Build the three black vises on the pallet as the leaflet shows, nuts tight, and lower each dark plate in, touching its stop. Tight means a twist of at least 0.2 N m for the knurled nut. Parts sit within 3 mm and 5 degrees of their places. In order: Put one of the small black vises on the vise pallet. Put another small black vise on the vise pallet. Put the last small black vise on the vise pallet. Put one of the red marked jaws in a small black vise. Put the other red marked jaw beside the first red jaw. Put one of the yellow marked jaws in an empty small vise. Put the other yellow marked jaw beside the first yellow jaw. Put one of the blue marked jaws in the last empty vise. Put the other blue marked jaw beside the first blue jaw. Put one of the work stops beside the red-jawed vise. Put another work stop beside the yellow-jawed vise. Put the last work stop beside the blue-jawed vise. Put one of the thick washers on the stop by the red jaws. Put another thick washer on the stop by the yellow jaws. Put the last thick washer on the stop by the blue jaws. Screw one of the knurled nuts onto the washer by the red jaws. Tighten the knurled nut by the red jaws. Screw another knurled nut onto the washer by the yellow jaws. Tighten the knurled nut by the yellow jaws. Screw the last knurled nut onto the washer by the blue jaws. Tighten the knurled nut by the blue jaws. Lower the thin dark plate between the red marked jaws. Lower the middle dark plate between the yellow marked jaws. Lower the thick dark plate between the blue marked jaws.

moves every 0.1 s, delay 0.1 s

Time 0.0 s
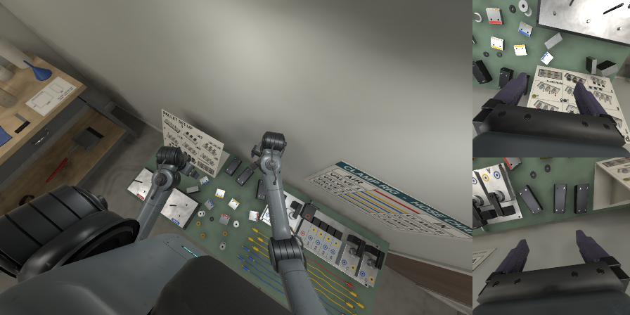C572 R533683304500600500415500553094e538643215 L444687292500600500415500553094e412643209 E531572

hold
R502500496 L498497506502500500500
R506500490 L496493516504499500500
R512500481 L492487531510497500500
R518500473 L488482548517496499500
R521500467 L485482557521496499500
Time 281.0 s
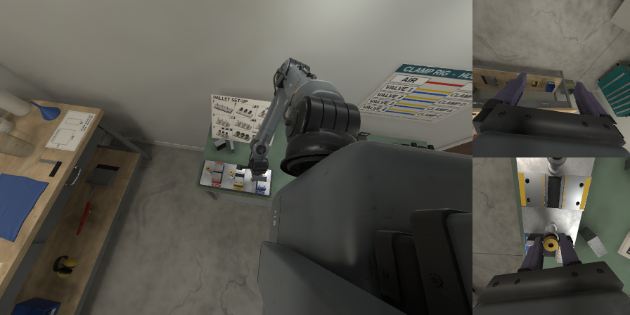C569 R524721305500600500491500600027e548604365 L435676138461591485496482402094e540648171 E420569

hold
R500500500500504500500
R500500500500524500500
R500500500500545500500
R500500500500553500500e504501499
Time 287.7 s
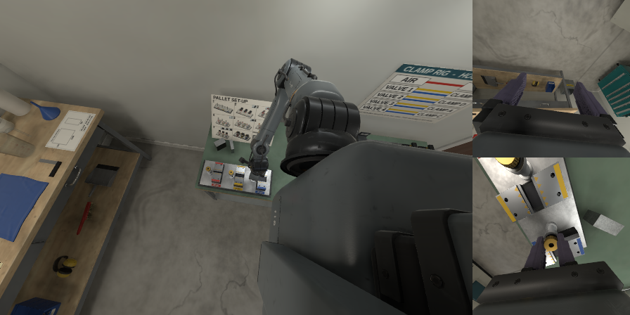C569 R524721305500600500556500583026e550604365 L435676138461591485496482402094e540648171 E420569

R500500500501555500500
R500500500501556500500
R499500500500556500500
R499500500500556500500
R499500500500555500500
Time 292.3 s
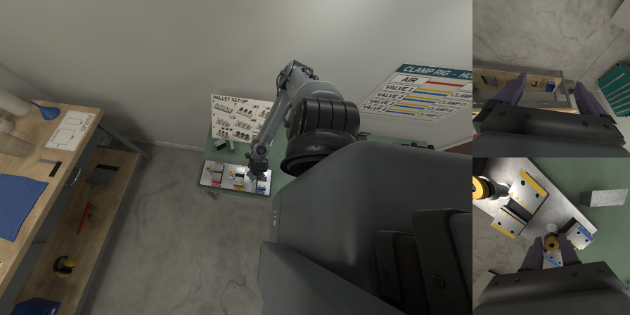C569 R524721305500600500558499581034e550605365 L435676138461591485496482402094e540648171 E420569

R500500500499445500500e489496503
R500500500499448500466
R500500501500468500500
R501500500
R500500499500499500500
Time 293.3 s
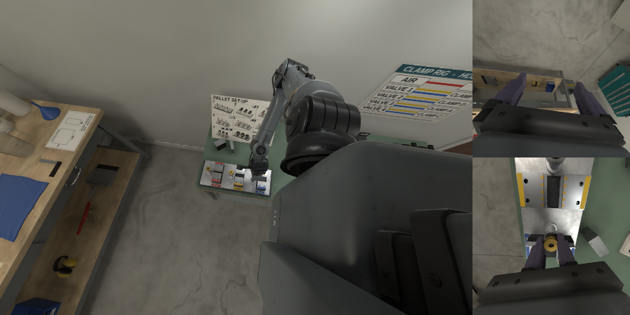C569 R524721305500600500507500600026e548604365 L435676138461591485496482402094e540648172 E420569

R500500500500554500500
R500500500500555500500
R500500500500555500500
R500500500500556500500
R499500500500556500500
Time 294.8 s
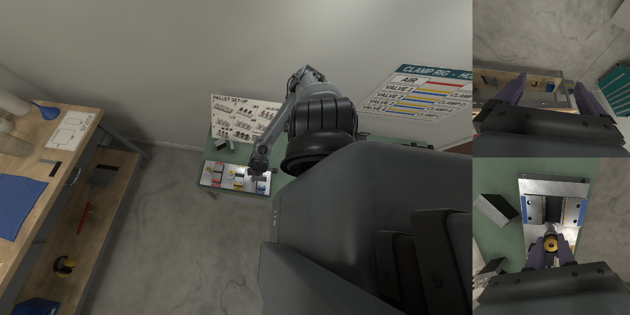C569 R524721305500600500487500401026e562608360 L435676138461591485496482402094e540648171 E420569

R499500500500555500500
R499500500500556500500
R499500500500556500500
R499500500500555500500e515505490
R499500500500552500500
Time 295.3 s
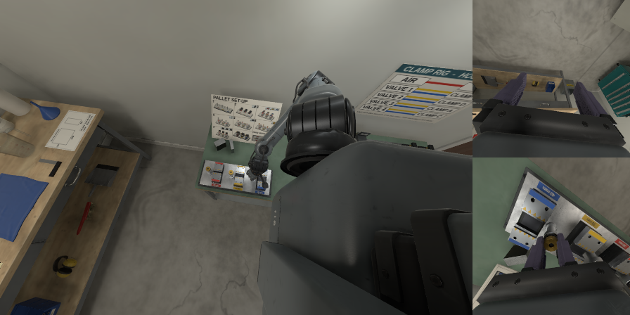C569 R524721305500600500407500464026e571610355 L435676138461591485496482402094e540648171 E420569

R499500500500532500500
R499500500500511500500
hold
hold
R499500500500499500514
R499500500500499500508
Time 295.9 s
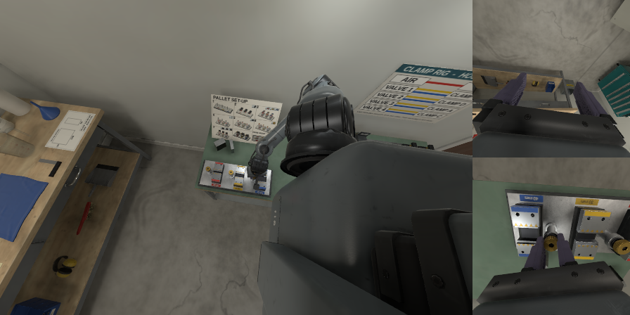C569 R524721305500600500400500492026e574611353 L435676138461591485496482402094e540648171 E420569

hold
hold
R501500500500496500500
R501500500500476500500
R500500500500455500500
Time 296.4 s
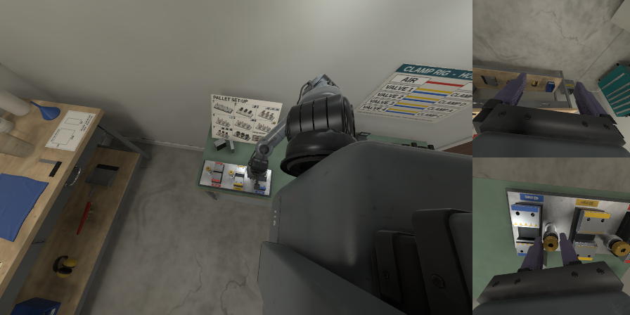C569 R524721305500600500403500476034e572610354 L435676138461591485496482402094e540648171 E420569

R499500500500446500500
R500500500500445499500
R501500500500445500500
R501500500500444500500
R500500501500444500500
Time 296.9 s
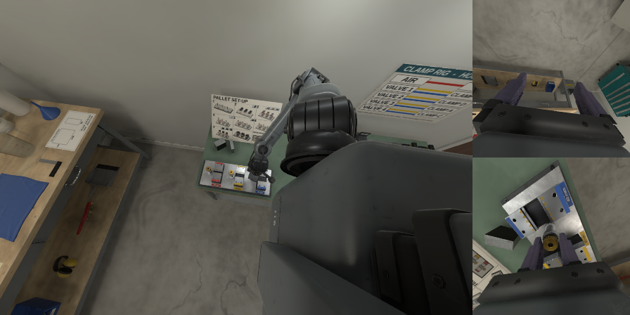C569 R524721305500600500473500404034e564608360 L435676138461591485496482402094e540648171 E420569

R499500500500444500500
R500500500500445500500
R501500500500445500500
R500500500500444500500
R500500500500444500500
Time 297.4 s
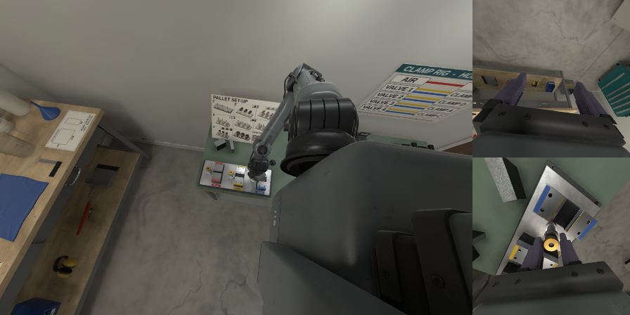C569 R524721305500600500572500431034e558607362 L435676138461591485496482402094e540648171 E420569

R500500500500445500500
R500500500500445500500
R500500500500444500500
R500500500500444500500
R500500500500445500500
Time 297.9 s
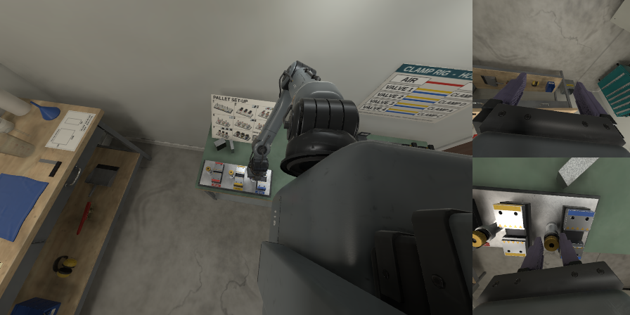C569 R524721305500600500598500520034e554606364 L435676138461591485496482402094e540648171 E420569

R500500500500445500500e488498503
R500500500500444500500
R499499500500444500500
R500499499500445500500
R500500500500448500466
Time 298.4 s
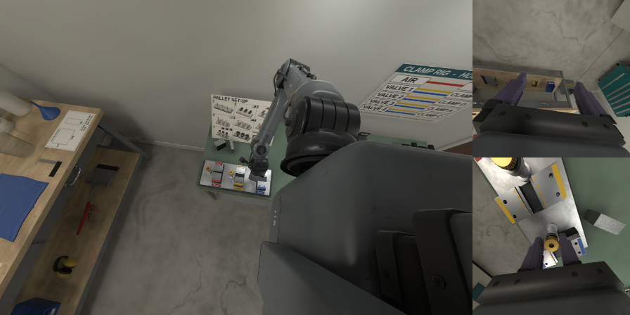C569 R524721305500600500520500598034e548604365 L435676138461591485496482402094e540648171 E420569

R500500500500468500500
R500500500500490500500
hold
hold
hold
R500500500500504500500
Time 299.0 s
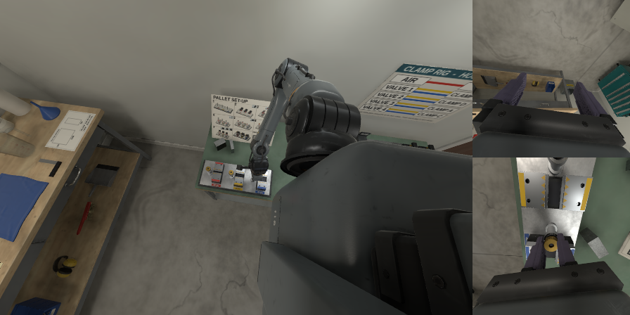C569 R524721305500600500491500600026e547604365 L435676138461591485496482402094e540648171 E420569

R500500500500525500500
R500500500500547500500
R500500500500556500500
R500500500500557500500
R500500499500558500500
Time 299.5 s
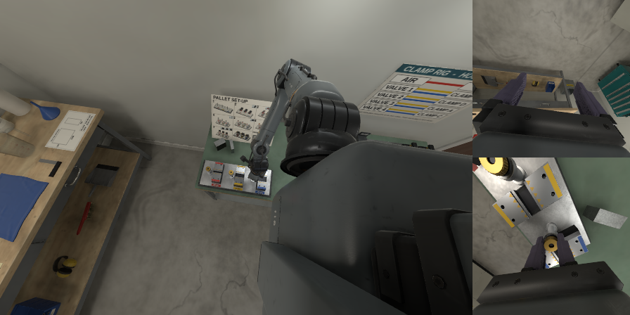C569 R524721305500600500566500575026e550605365 L435676138461591485496482402094e540648171 E420569

R500500499500558500500
R500500499500558500500
R500500499500558500500
R499500499500558500500
R499500499500558500500
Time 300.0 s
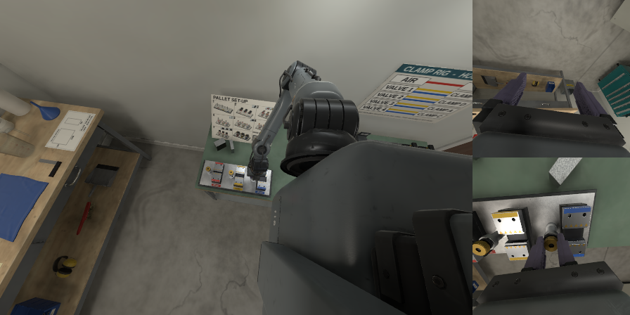C569 R524721305500600500596500474026e555606363 L435676138461591485496482402094e540648171 E420569

R499501500500559500500
R499501500500559500500
R500501500500559500500
R500500501500560500500e508502496
R500500500500559500500
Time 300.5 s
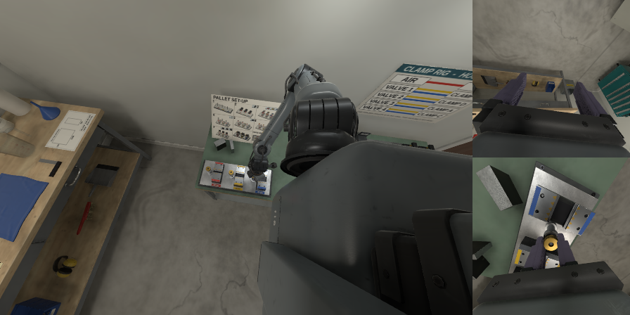C569 R524721305500600500519500402027e560607361 L435676138461591485496482402094e540648171 E420569

R500500500500555500500
R501500500500534499500
R501501500500512500500
hold
R500501500500502500500
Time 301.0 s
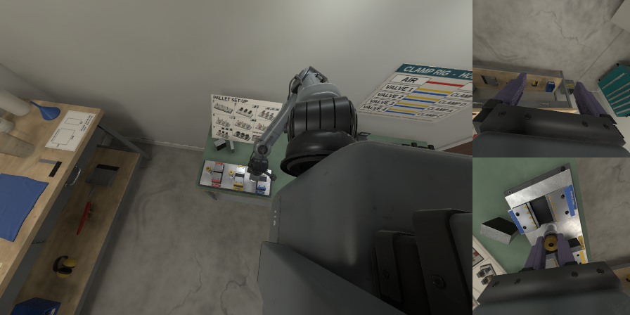C569 R524721305500600500468500405026e563608360 L435676138461591485496482402094e540648171 E420569

hold
hold
R500501500500522500500
R500501500500543500500
R500501499500550500500
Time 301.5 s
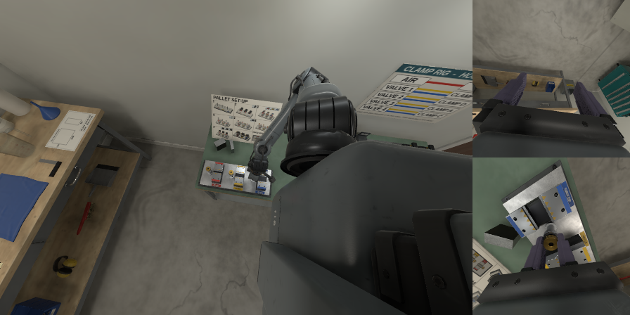C569 R524721305500600500439500420026e566609358 L435676138461591485496482402094e540648171 E420569

R500500499500550500500
R500500499500551500500e515504490
R499501499500548500500
R499501500500530500500
hold
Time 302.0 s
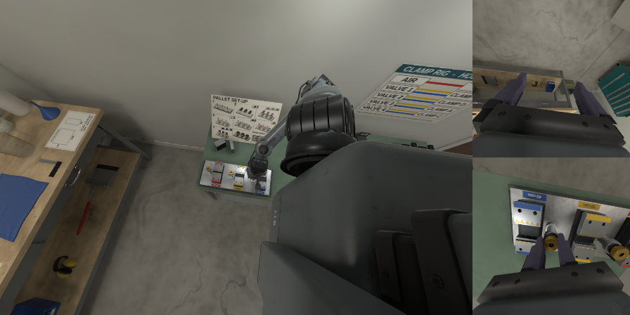C569 R524722305501600500401501490026e574611353 L435676138461591485496482402094e540648171 E420569

hold
hold
R499500500500501500515
R499500500500501500508
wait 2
R501496500
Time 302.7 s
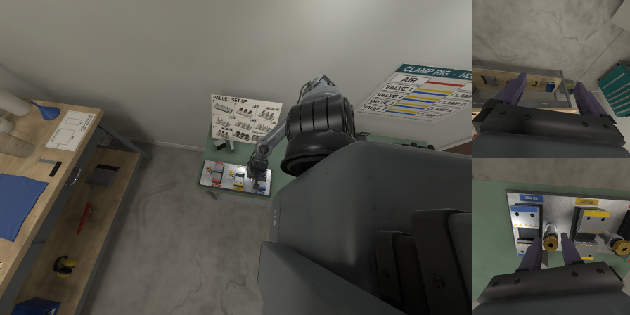C569 R524722305500600500400500492041e574611353 L435676138461591485496482402094e540648171 E420569

R500487500e507495500
R495478508e512493498
R488474521500499500500e512493498
R479479536500498500500e503495502
R474491546500497500500e490496508
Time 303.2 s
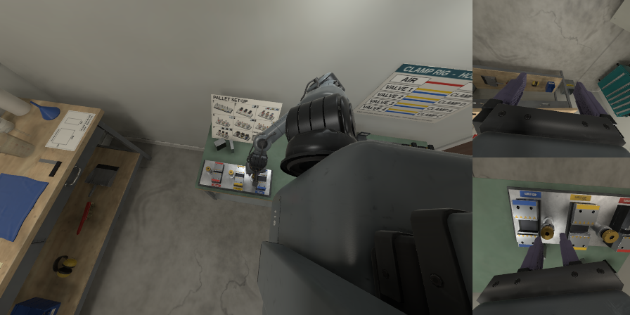C569 R520712311500600499400500491034e577608353 L435676138461591485496482402094e539648171 E420569

R470501551501497500500e481497512
R469504552501496500500
R470505551500496500497
R470506551500497499500
R471509549500497500500
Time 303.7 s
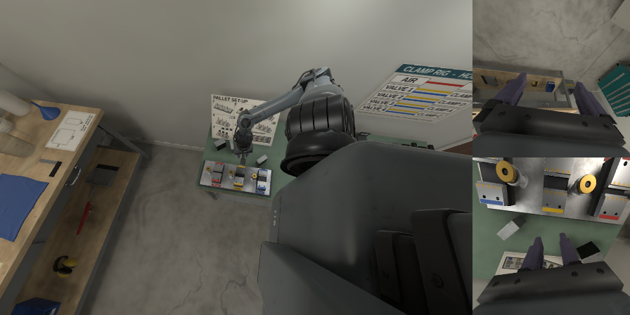C569 R504713340500600500401500485034e566608359 L435676138461591485496482402094e540648171 E420569

R472513546500497500500
R478521539
R483531528
R491534516501499500500
R496528506
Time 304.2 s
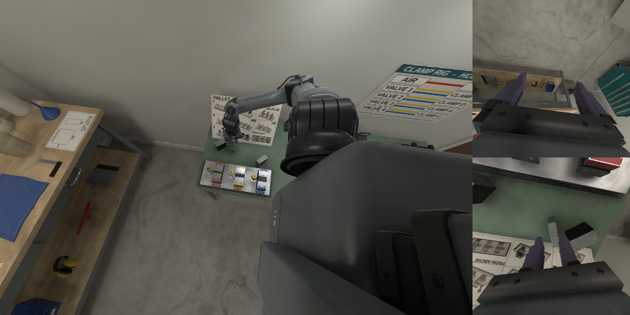C569 R492725361501600499402501481031e554617356 L435676138461591485496482402094e540648171 E420569

R500517502
R501507500
hold
hold
hold
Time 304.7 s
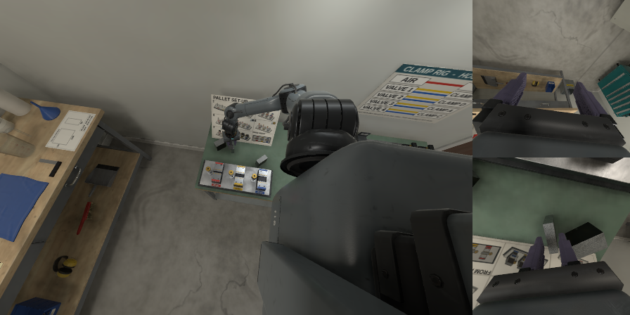C569 R491731361501600500402501481031e553620354 L435676138461591485496482402094e540648171 E420569

R500502500
R499504500500501500500
R499505500
R500505500
R501505500
